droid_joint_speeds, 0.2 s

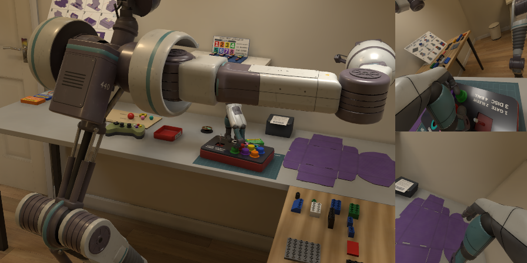R joints 122 84 -90 95 77 -60 23, 714 -635 282, 0 1 -100, 99 -16 0, 119, tips 21 -14 152, 30 130 154, 6 130 155. L joints 100 15 -88 89 105 -68 -62, 585 -192 65, 1 0 -100, 64 77 1, 20, tips 25 -30 133, 25 -87 135, 9 -54 92. Torso joints 439. Base. Camera -881 -785 729, 83 43 -36, 48 -88 5

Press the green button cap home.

[0.00, -0.01, 0.00, -0.02, 0.00, 0.00, 0.00, 0.00, 0.000, 0.000, 0.000, 0.000, 0.000, 0.000, 0.000, 0.000, 0.000, -0.09, -0.02, -0.02, -0.08, -0.05, 0.03, -0.08, 0.84, 0.000, 0.000, 0.000, 0.000, 0.000, 0.000, 0.000, 0.000, 0.000, 0.000, 0.000, 0.000, 0.00]
